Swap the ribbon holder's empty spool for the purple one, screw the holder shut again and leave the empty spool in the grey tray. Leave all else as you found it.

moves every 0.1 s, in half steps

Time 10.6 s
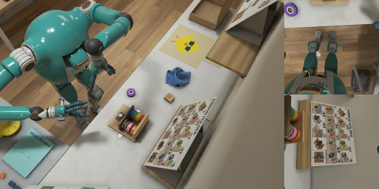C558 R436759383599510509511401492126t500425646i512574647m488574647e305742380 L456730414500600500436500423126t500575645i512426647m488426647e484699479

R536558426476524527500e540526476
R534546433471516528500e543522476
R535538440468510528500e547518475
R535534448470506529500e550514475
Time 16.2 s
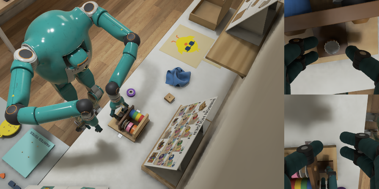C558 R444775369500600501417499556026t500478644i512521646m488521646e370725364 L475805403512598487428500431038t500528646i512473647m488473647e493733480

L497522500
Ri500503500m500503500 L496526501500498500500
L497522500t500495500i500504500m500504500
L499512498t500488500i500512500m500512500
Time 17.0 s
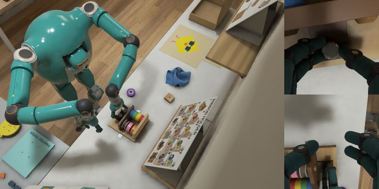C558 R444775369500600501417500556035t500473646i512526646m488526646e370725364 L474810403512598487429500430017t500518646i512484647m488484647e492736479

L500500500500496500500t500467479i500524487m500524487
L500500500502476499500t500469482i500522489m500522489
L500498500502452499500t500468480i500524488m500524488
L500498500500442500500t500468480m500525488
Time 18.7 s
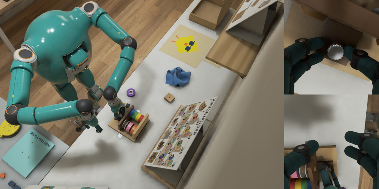C558 R444775369500600501417499556035t500473646i512526646m488526646e370725364 L475809405519598497474502404029t500527646i512481646m488480646e489736476

L518498530505538496500t500517498i500480500m500480500
L519498534506542495500t500525497i500474500m500474500
L522500531506540495500t500530496i500472500m500471500e524482527
L533500519505526496500t500531495i500472500m500472500
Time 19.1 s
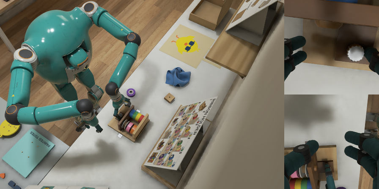C558 R444775370500600501417500556035t500473646i512526646m488526646e370725364 L480809410521598495448507415090t500559643i512453647m488452647e494733481

L543500507502510499500t500526496
L544502514t500510500
L536500529t500494504
L522500537t500488505
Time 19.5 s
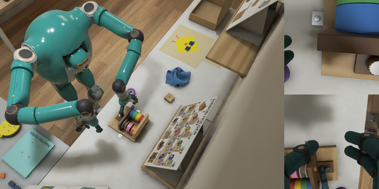C558 R444775369500600501417499556035t500473646i512526646m488526646e370725364 L488809415521597494446507416117t500572643i512438647m488438646e498732486

L508500536t500490503i500499500
L487500525t500494501
L474500512
L470500508t500499500
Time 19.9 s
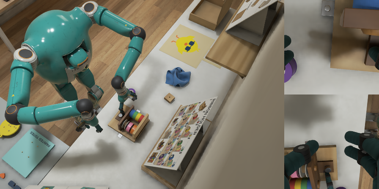C558 R444775370500600501417499556035t500473646i512526646m488526646e370725364 L486809420522597494447507416107t500561646i512437647m488438646e501732490

L467500505
L466498498t500505499
L468498488t500506499
L472500477t500509499
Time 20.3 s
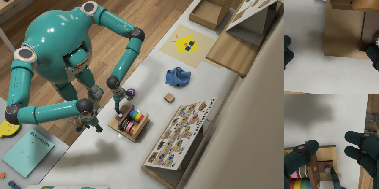C558 R444775370500600501417499556035t500473646i512526646m488526646e370725364 L479809419522597495446507416105t500559646i512437647m488438646e499732488

L482500468t500509498
L498498462t500509498
L514498461500500500500
L529500472t500501500
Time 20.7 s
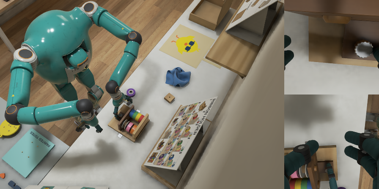C558 R444775369500600501417499556035t500473646i512526646m488526646e370725364 L480809412521598495446507416114t500568644i512437647m488438646e495733483

L541500486t500497501
L545500511t500496501
L535500533
L509500540
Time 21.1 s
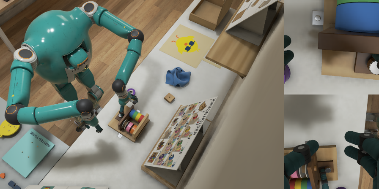C558 R444775369500600501417499556035t500473646i512526646m488526646e370725364 L488809415522597494446507416111t500565645i512437647m488438646e498733487

L485500537
L468502528t500498500
L459502517t500501500
L462500502
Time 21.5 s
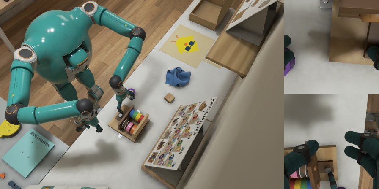C558 R444775370500600501417499556035t500473646i512526646m488526646e370725364 L483809421522597494447507416105t500559646i512437647m488438646e501732490

L467498489t500505499
L470500478t500508498
L481500469t500508498
L497498460t500508498
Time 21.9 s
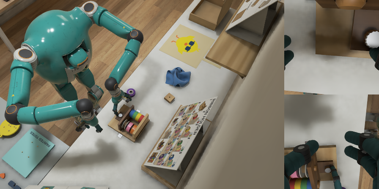C558 R444775370500600501417500556035t500473646i512526646m488526646e370725364 L478809416521598495446507416110t500564645i512437647m488438646e497733486

L508498461t500506499
L509500476t500502500
Lt500498501
hold
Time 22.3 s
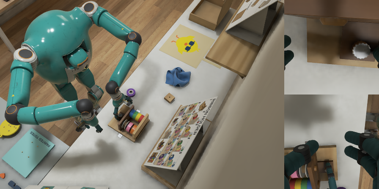C558 R444775369500600501417499556035t500473646i512526646m488526646e370725364 L479809412521598495446507416112t500567645i512437647m488438646e495733482

Lt500497501
L504500499
L522502494t500499500
L539502495
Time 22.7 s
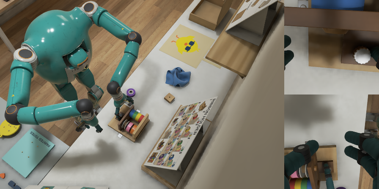C558 R444775369500600501417499556035t500473646i512526646m488526646e370725364 L484809411521598495446507416110t500565646i512437647m488438646e495733483

L543500513
L533500532
L509500540
L485500537t500499500
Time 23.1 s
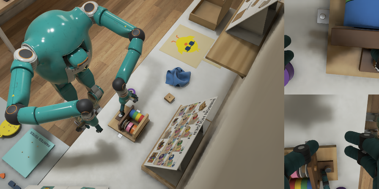C558 R444775370500600501417499556035t500473646i512526646m488526646e370725364 L488809417522597494447507416109t500563646i512437647m488438646e499733489

L467502526
L462502514
L462500502t500504499
L464500489t500506499
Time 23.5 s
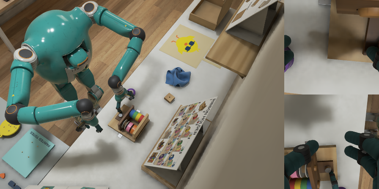C558 R444775370500600501417499556035t500473646i512526646m488526646e370725364 L481809420522597495447507416104t500558646i512437647m488438646e500732490

L469500477t500508499
L482498468
L498498462t500507499
L512500463t500504499
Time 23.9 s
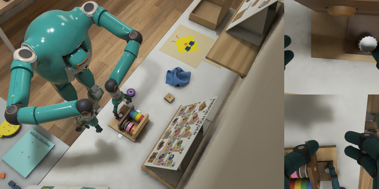C558 R444775369500600501417500556035t500473646i512526646m488526646e370725364 L479809414522598495446507416113t500567645i512437647m488438646e496733484

L529500472t500501499
L541498486t500498500
L543500513t500497500
L535500533t500497501
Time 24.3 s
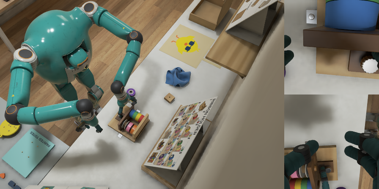C558 R444775369500600501417499556035t500473646i512526646m488526646e370725364 L487809413521598495446507416112t500566645i512437647m488438646e497733485

L510500539
L483500536
L467502526t500499500e507490508
L461502516
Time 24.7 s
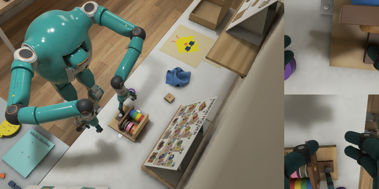C558 R444775370500600501417499556035t500473646i512526646m488526646e370725364 L485809420522597494447507416105t500559646i512437647m488438646e501732490

L462500502t500504499
L465498491t500506499
L470500478t500508498
L479500467t500510498
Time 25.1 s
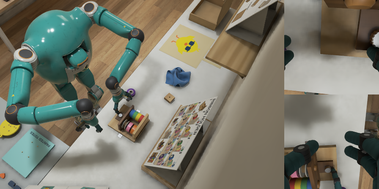C558 R444775370500600501417500556035t500473646i512526646m488526646e370725364 L478809418521598495446507416106t500560646i512437647m488438646e499732487

L497498460
L513498460t500506499
L529500472
L541500486t500498500
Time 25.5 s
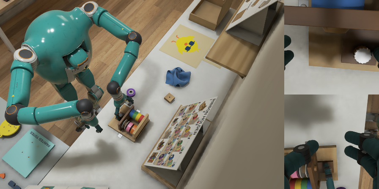C558 R444775369500600501417499556035t500473646i512526646m488526646e370725364 L482809411521598495446507416114t500568645i512437647m488438646e495733483

L543500510t500496501
L535500533
L510500542
L485500537
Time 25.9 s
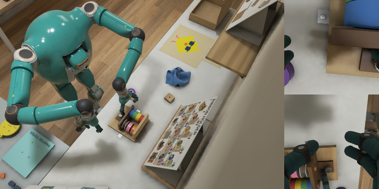C558 R444775370500600501417499556035t500473646i512526646m488526646e370725364 L488808417522597494447507416109t500564646i512437647m488438646e500732488

L467502526t500499500
L461502516
L462502502t500504499
L467500489t500506499
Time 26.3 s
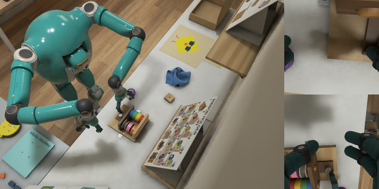C558 R444775370500600501417499556035t500473646i512526646m488526646e370725364 L481809420522597495447507416103t500557647i512437647m488438646e500732489

L470500478t500508498
L479498467t500510498
L497498460t500509498
L508500461t500506499
